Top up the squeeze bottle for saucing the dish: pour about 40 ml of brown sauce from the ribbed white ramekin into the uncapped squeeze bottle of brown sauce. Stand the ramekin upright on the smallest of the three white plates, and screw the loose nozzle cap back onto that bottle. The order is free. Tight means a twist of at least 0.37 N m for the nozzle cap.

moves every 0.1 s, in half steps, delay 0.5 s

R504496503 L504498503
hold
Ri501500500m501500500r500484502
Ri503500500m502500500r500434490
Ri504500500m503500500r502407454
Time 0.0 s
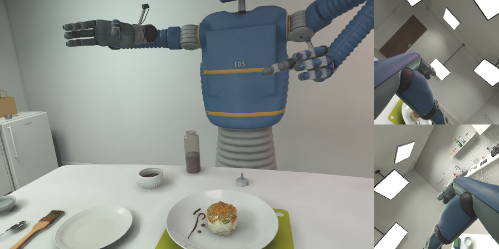C514 R414471508485515402402488513154t526483696i537667699m507668700r478668694e397470657 L577513468404511475478522595154t526517696i537333699m507332700r478331694e697435507

Rm503500500r504421417
Rr504464427
hold
Rr500500489
Rr500500497
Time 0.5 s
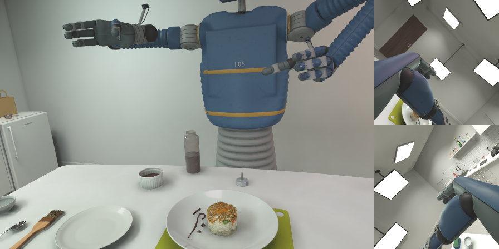C514 R414471508485515402402488513154t526483696i539667699m508668700r478622691e397470657 L577513468404511475478521595154t526517696i537333699m507332700r478331694e697435508

Li499500500m500503500
Li496500500m500531498r500517502
Li493500499m501569477r500566490
Li492500499m503585440r502593454
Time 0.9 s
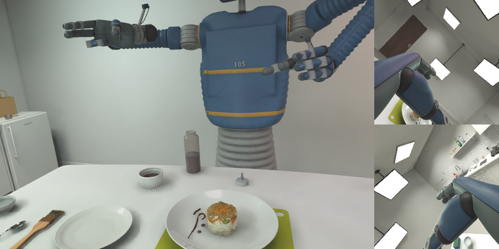C514 R414471509485515402402488513154t526482696i541667699m511668700r482565610e397470657 L577513468404511475478521595154t526517696i537333699m507332700r478331694e697435508

Li494499499m503561433r504579417
Lm503526453r504536427
hold
Lm500502490r500500489
Lm500500493r500500497
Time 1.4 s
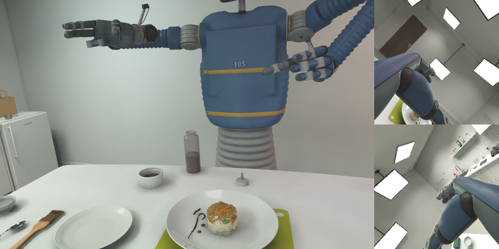C514 R414471508485515402402488513154t526482696i541667699m511668700r482565607e397470657 L577513468404511475478521595140t526517696i533334698m507369695r478358695e697435508

R508510499504498501500t500506502i501490501m500493500 Lt500494502i499515503
R519544495512494502500t500511502i501484501m500488500 Lt500488502i499520503m500500498
R530578488520490501500t500511501m500488500 Li500517501
R537600485524486501500t500512500i500489500m500488500 Lt500488500i500510500
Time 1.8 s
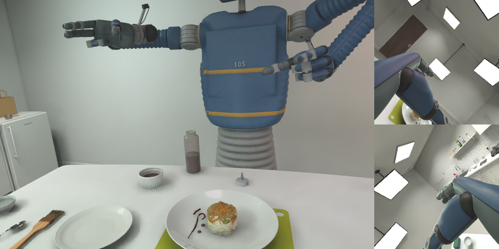C514 R414471508485515402402488513154t526482696i541667699m511668700r482565607e397470657 L577513468404511475478521595111t527518696i527332697m511430627r482436609e697435508

R537604483526486500500t500510500i500489500m500488500 Lt500490499i500510499
R538606485528484500500t500512500i500495500m500488500 Lt500490500i500512500
R538604485528484500500t500505500i500495500m500495500 Lt500489500i500512500
R538604485528484500500t500504500m500495500 Lt500488500i500513500
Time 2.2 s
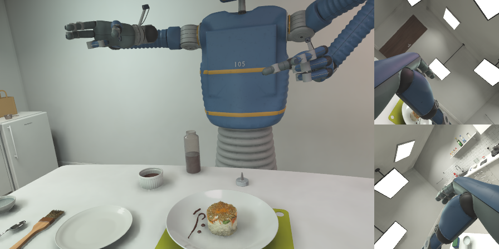C514 R415474508487518402401487511145t527488698i542656700m511661700r482565607e397470657 L577513468404511475478521595098t527512698i526346700m511430620r482436607e697435508

R539606483528486500500t500499500i500499500m500499500 Lt500489500i500512500
R537604483528486502500t500503500i500499500m500498500r500500498 Lt500490500i500512500
R539604483528486502500t500499500r500500499e497508451 Lt500490500i500505500
R537606483528486500500t500503500i500498500m500498500r500500499 Lt500490500i500505500
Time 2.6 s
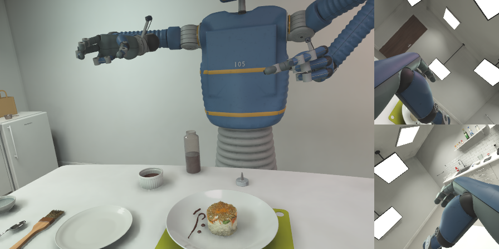C514 R421494505494532405401486501116t527503698i542643700m511646700r482565607e397471655 L577513468404511475478521595076t527497698i526362700m510430620r482436607e697435508

R539606483528484500500t499501500i500499500m500499500r500500501 Lt500490500i500504500
R537606483528484500500 Lt500490500
R539604483528484500500t500501500i500501500 Lt500499500i500504500m500500499r500500499
R537604483528486502500 Lt500499500i500501500m500499500r500499500
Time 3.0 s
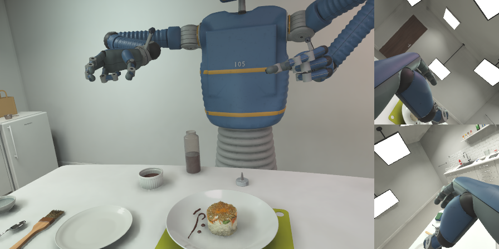C514 R427511502501545411401486491110t527505698i542641700m511642700r482565607e396472649 L577513468404511475478521595057t527485698i527375700m511430620r482436607e697435508

R539606481528486502500t500501500 Lt500498500i500502500r500499500
R537606481528486502500e507508424 Lt499496500i499500500m500500501r500500501
R537602481528486500500e511510423
R535596483526488500500e513512425 Lt500498500
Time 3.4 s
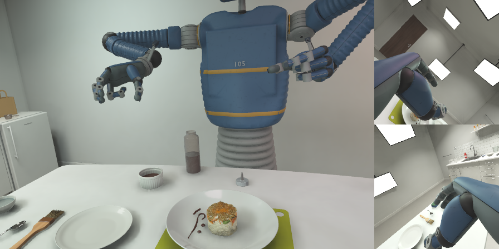C514 R435534499510561421403488479107t526507698i542640700m511641700r482565606e396473642 L577513468404511475478521595040t527471698i527382700m511430620r482436607e697435507

R533586485524488501500
R528576486520490501500
R526568488518490503500
R522562489516492502500
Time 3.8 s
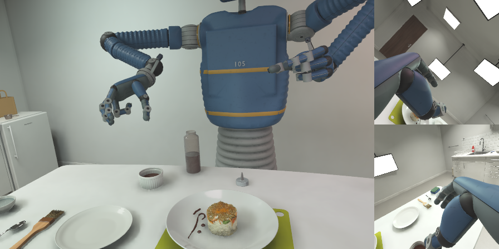C514 R441554496516573434405492468107t526508698i542641700m511641700r482565606e397474630 L577513468404511475477521595037t527469698i527383700m511430619r482435606e697435507

R520548491514492502500 L502496502
R511528495
hold
hold
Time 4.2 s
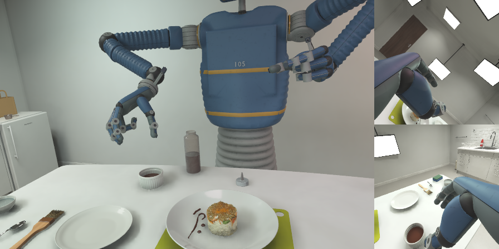C514 R447572493520582447408497460107t526508698i542641700m511641700r482565606e399476619 L577513468404511475478521595035t527467698i527383700m511430620r482435607e697435508

R501496504
hold
hold
hold
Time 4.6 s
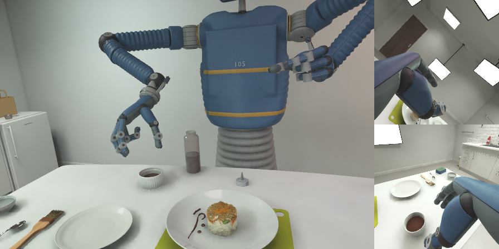C514 R450582492522587455410500456107t526508698i542641700m511641700r482565606e401476611 L577513468404511475478521595035t527467698i527383700m511430620r482435607e697435508

R504494503 L502496502
L503496505
hold
hold
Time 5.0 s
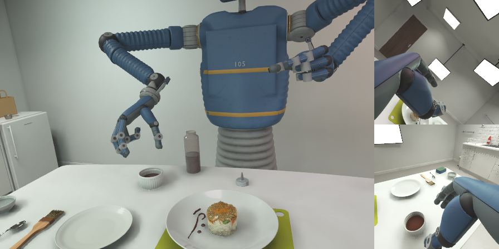C514 R450582492522587455410500456107t526508698i542641700m511641700r482565606e401476611 L578513468404511475478521595035t527467698i527383700m511430620r482435607e697435508

hold
hold
R515510466
R532522432e533518414
R543534409e542526395
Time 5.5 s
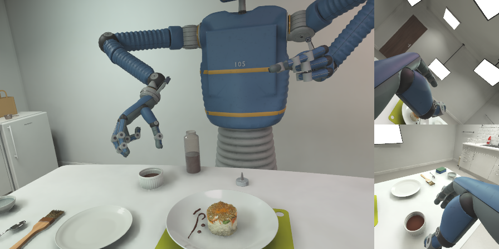C514 R451582492522587455410500456107t526508698i542641700m511641700r482565606e401476611 L578513468404511475478521595035t527467698i527383700m511430620r482435607e698435508

R541538413500502500500
R532542432
R525546455
R516546476 L501494506
R508546489
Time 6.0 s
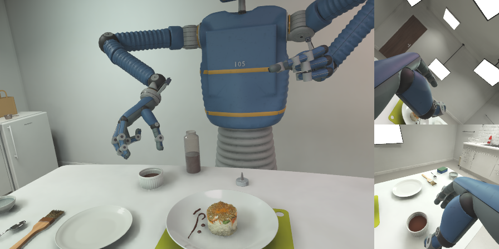C514 R453584487522587455410500456107t526508698i542641700m511641700r482565606e403477605 L578513468404511475478522595035t527467698i527383700m511430620r482435607e698435508

R503542494
R503538496
hold
R500508502
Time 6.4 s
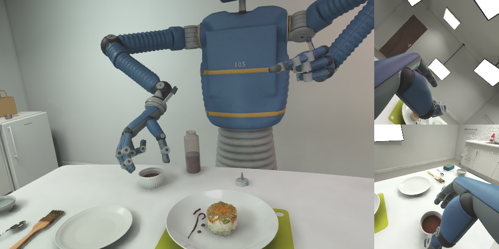C514 R458591474522587456410501456107t526508698i542641700m511641700r482565606e410482590 L578513467404511475478521595035t527467698i527383700m511430620r482435607e698435508

hold
hold
hold
R500498502
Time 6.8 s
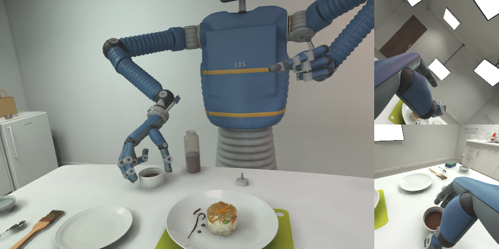C514 R460600471522587455410500456107t526508698i542641700m511641700r482565606e413486586 L578513468404511475478521595035t527467698i527383700m511430620r482435607e698435508

hold
R500498502
hold
hold
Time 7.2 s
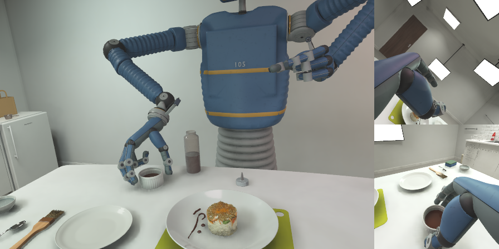C514 R460601471522587455410500456107t526508698i542641700m511641700r482565606e413487586 L578513468404511475478521595035t527467698i527383700m511430620r482435607e698435508

Rt500504500i500495500m500495500
hold
Rt500504500i500495500m500495500
Rt500504500i500495500m500495500
Rt500504500i500495500m500495500
Rt500504500i500495500m500495500
Rt500504500i500495500m501495500
Rt500504500i500495500m501495500
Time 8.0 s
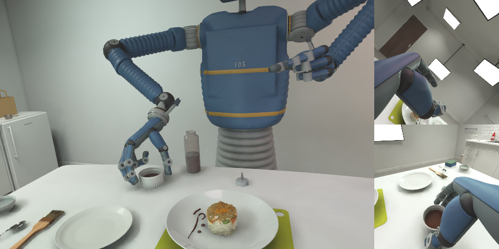C514 R460601471522587455410500456100t526511698i542637700m511637700r482565606e413487586 L578513468404511475478521595035t527467698i527383700m511430620r482435607e698435508

Rt500504500i500495500m500495500
Rt500504500i500501500m500495500
Rt500502500i500499500m500499500
Rt500508500i500496500m500497499r500500497
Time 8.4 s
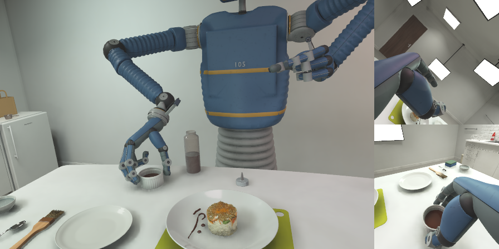C514 R460601471522587455410500456090t527515698i542631700m511631700r482565606e413487586 L578513468404511475478521595035t527467698i527383700m511430620r482435607e698435508

Rt501514499i499492499m500494498r500500495
Rt501516498i499492499m500492498
Rt501517498i499491499m500491498r500500495
Rr500500495
hold
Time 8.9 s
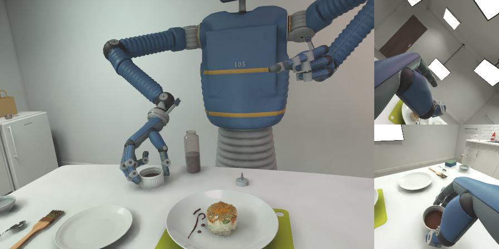C514 R460601471522587455410500456083t527519698i542628700m511627700r482565606e413487586 L578513468404511475478521595035t527467698i527383700m511430620r482435607e698435508

Rr500501496
Rr500501496
hold
Rr500501496
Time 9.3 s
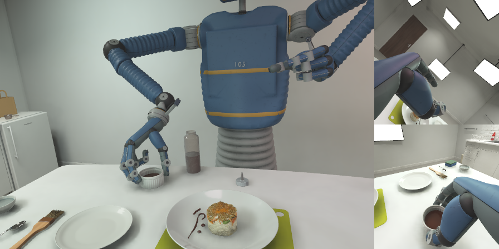C514 R460602471522587455410500456080t527520698i542626700m511626699r482565600e413487586 L578513468404511475478521595035t527467698i527383700m511430620r482435607e698435508

hold
R500494502r500502498
Rr500502498
hold
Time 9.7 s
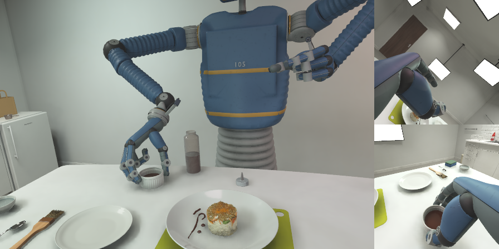C514 R460602471522587455410500456080t527520698i542626700m511626699r482566594e413487586 L578513468404511475478521595035t527467698i527383700m511430620r482435607e698435508

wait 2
Re511482479
Re517464468
R502494502e522448459
Re529444452
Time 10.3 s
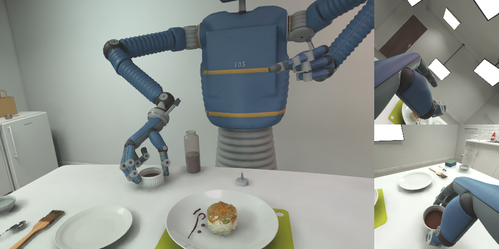C514 R460601471522587455410500456080t526520698i542626700m511626699r482568590e413487586 L578513468404511475478521595035t527467698i527383700m511430620r482435607e698435508

Re531446452
Re533444452 Le493498495
Re540444449
Re542444449
Re543446452
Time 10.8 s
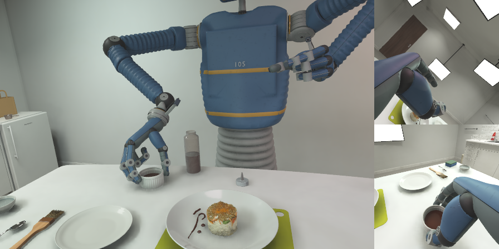C514 R460601471522586455410500456080t526520698i542626700m511626699r482568590e415482583 L578513468404511475478521595035t527467698i527383700m511430620r482435607e698435508

Re548448450
R497484504e547440456
R497466504e537444469
R496446501
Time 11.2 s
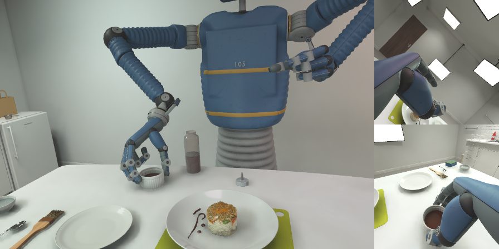C514 R460601471522586454410500456080t526520698i542626700m511626699r482568590e419473576 L578513468404511475478521595035t527467698i527383700m511430620r482435607e698435508

R496434501
R496420501
R496404501
R496388499
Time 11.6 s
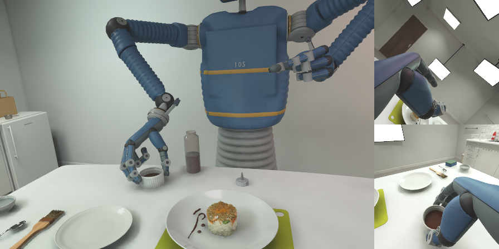C514 R460601471523586454410500456080t526520698i542626700m511626699r482568590e426463569 L578513468404511475478521595035t527467698i527383700m511430620r482435607e698435508

R496376497
R498372498502492500500e502412545
R504374501502482500500e496414556
R512398502500470500500e490434557
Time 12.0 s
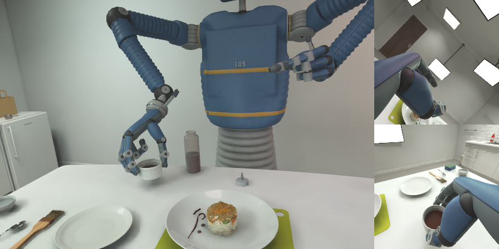C514 R459591471522586454410500457080t526520698i542626700m511626699r482568590e427453570 L578513468404511475478521595035t527467698i527383700m511430620r482435607e697435508

R520428501500462500500e487458549
R522460501500458500500e482484538
R524480501498456500500e482500528
R526488502498456498500e483508522
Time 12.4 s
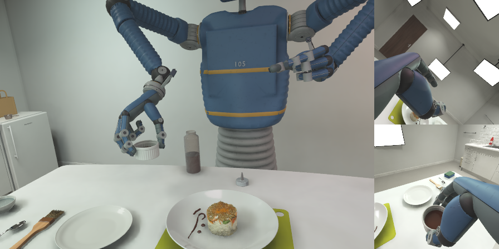C514 R459571470522586455410500456080t526520698i542626700m511626699r482568590e427437577 L578513468404511475478521595035t527467698i527383700m511430620r482435607e697435508

R528490502498456498500
R528492504498456500500
R528490504498456500500
R528490502498456500500
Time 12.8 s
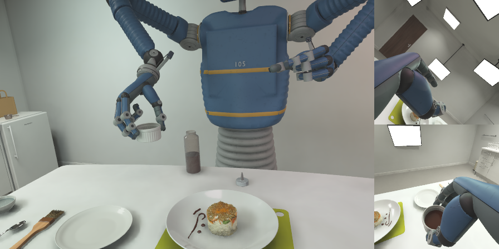C514 R462558470531587461421500438080t526520698i542626700m511626699r482568590e425427587 L578513468404511475478521595035t527467698i527383700m511430620r482435607e698435508

R530490500498458500500
R530492500498458500500
R530492500498458500500
R530492500498456500500
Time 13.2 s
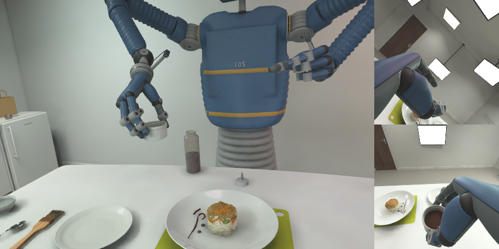C514 R467557471541587471441501419080t526520698i542626700m511626699r482568590e422427592 L578513468404511475478521595035t527467698i527383700m511430620r482435607e698435508

R532492503498456500500
R532492503498458500500
R532492501498458500500
R532494501498458500500
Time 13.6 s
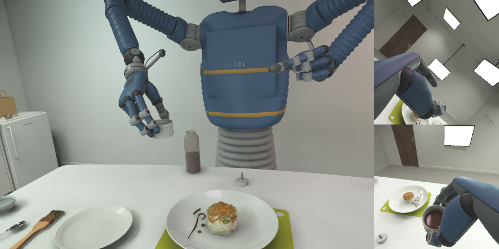C514 R473556471547587483466501406080t526520698i542626700m511626699r482568590e421427592 L578513468404511475478521595035t527467698i527383700m511430620r482435607e698435508

R533494499498458498500
R532492501498458498500
R532492501498458500500
R532492503496458501500
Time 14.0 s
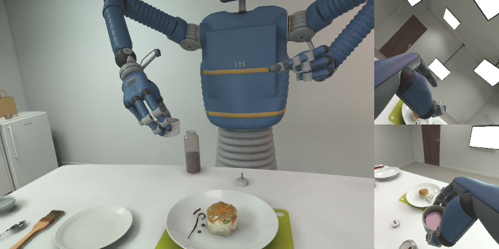C514 R479555472550587497493501400080t526520698i542626700m511626699r482568590e422430588 L578513468404511475478521595035t527467698i527383700m511430620r482435607e698435508

R536490505493458503500
R533490513485464506500
R532488519477472509500
R522490527468482512500
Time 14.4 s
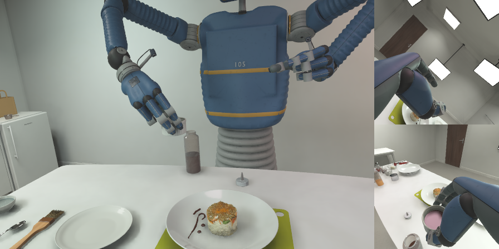C514 R484555472549586510520500402080t526520698i542626700m511626699r482568590e424434582 L578513468404511475477521595035t527467698i527383700m511430620r482435607e698435508

R515490533462492513500
R509492534458498512500
R509494534458500512500
R508496531460500510500
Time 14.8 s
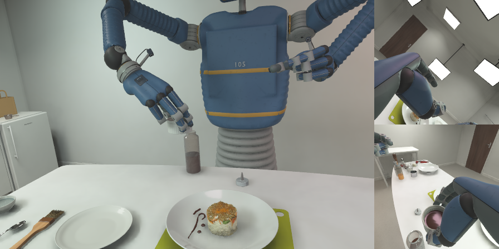C514 R490554473543588520545498411080t526520698i542626700m511626699r482568590e427438576 L578513468404511475478521595035t527467698i527383700m511430620r482435607e698435508

R508498527462498511500
R506500525466498509500
R507500521471498508500
R505500521475498506500
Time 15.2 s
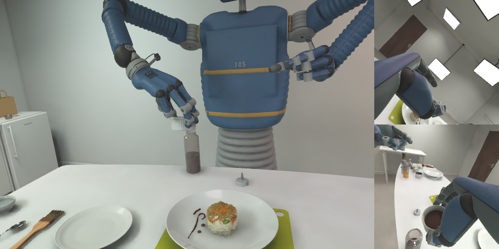C514 R493554477534594503553483417080t526520698i542626700m511626699r482568590e420438585 L578513468404511475478521595035t527467698i527383700m511430620r482435607e698435508

R505500519477498505500
R504498515481498503500
hold
hold
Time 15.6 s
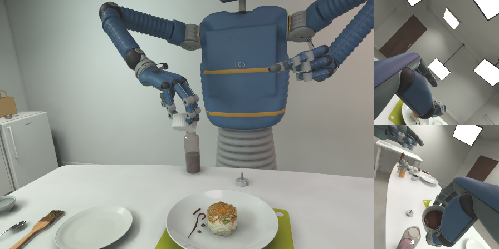C514 R494554480526594480555468423080t526520698i542626700m511626699r482568590e411445597 L578513468404511475478521595035t527467698i527383700m511430620r482435607e698435508

hold
hold
hold
hold
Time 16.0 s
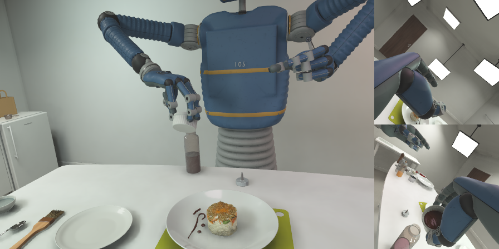C514 R495554482522592466557460428080t527520698i542626700m511626699r482568590e405453605 L578513468404511475478521595035t527467698i527383700m511430620r482435607e698435508

R501496504
hold
hold
hold
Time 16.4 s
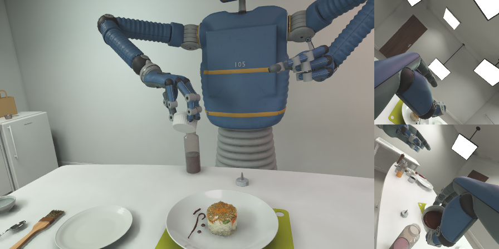C514 R495554482522591465557459429080t527520698i542626700m511626699r482568590e405455606 L578513468404511475478521595035t527467698i527383700m511430620r482435607e697435508

hold
hold
hold
hold
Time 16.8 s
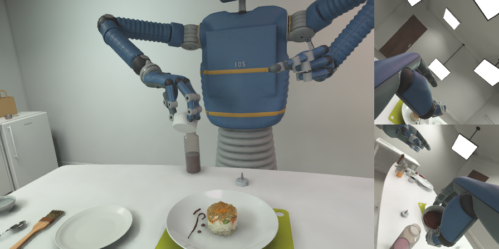C514 R495554482522591465557458429080t527520698i542626700m511626699r482568590e405456606 L578513468404511475478521595035t527467698i527383700m511430620r482435607e698435508

hold
hold
hold
hold
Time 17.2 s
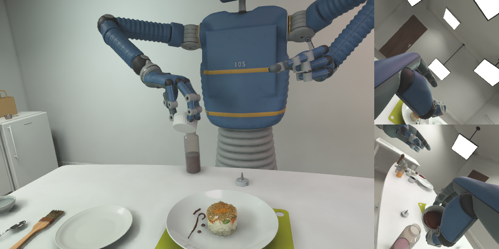C514 R495555482522591465557458429080t527520698i542626700m511626699r482568590e405456606 L578513468404511475478521595035t527467698i527383700m511430620r482435607e698435508

hold
hold
hold
hold
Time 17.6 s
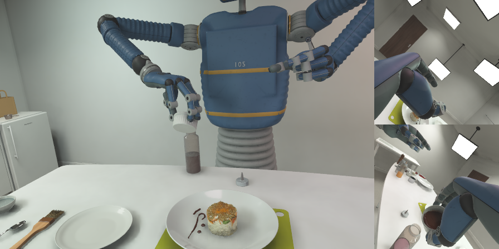C514 R495554482522591465557458429080t527520698i542626700m511626699r482568590e405456606 L578513468404511475478521595035t527467698i527383700m511430620r482435607e698435508

hold
hold
hold
hold
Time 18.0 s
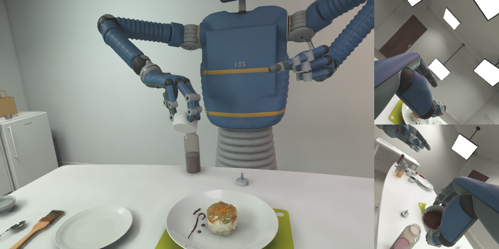C514 R495554482522591465557458429080t527520698i542626700m511626699r482568590e405456606 L578513468404511475478521595035t527467698i527383700m511430620r482435607e698435508

R505498511490500503500
R506500517479500507500
R507502521473500508500
R503498519475502508500
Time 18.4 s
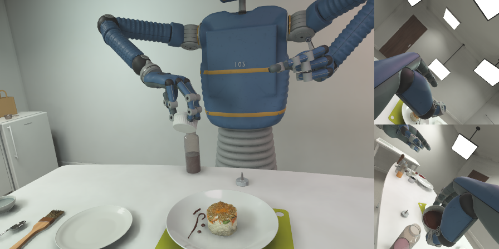C514 R495554482522591465557458429080t527520698i542626700m511626699r482568590e405456606 L578513468404511475478521595035t527467698i527383700m511430620r482435607e698435508

R502498514481500505500
R503496510488500502500
R501498506490498501500
R503496507492498501500
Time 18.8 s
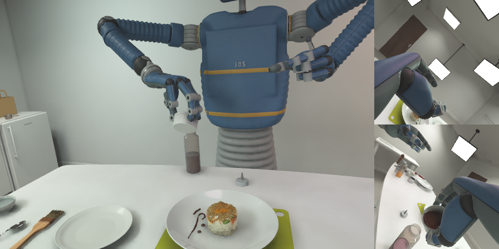C514 R495555482522590462558457431080t527520698i542626700m511626699r482568590e403459608 L578513468404511475478521595035t527467698i527383700m511430620r482435607e698435508

R503498507492500503500
R503496508492500503500
R503496507492500503500
R503496507492500503500
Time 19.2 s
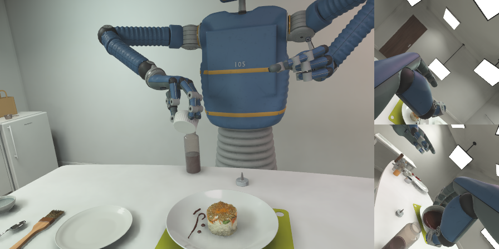C514 R495555484516585449560451437080t527520698i542626700m511625699r482568590e400468614 L578513468404511475478521595035t527467698i527383700m511430620r482435607e698435508

R503496507492500501500e499538510
R503498507492500501500
R501498508492500503500
R501496506490500503500
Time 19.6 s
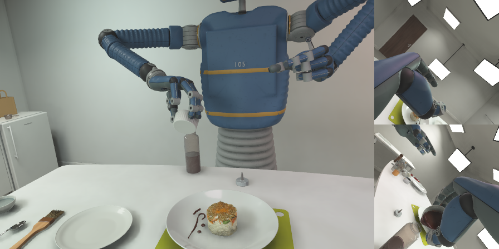C514 R496555485515582445561448440080t527520698i542626700m511625699r482568590e400472616 L578513468404511475478521595035t527467698i527383700m511430620r482435607e697435508

R503496507490498503500
R503498507492498503500
R501496506492500503500
R501494506492500503500
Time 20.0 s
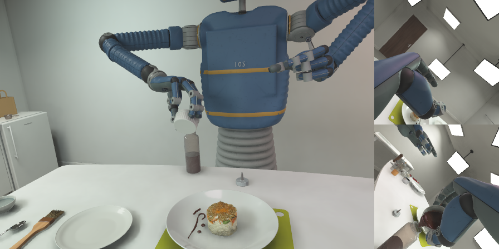C514 R496555485514580441561446442080t527520698i542626700m511625699r482568590e399477619 L578513468404511475478521595035t527467698i527383700m511430620r482435607e697435508

R503496508492500501500
R503496507492500501500
R503498507492500503500
R503496507492500503500
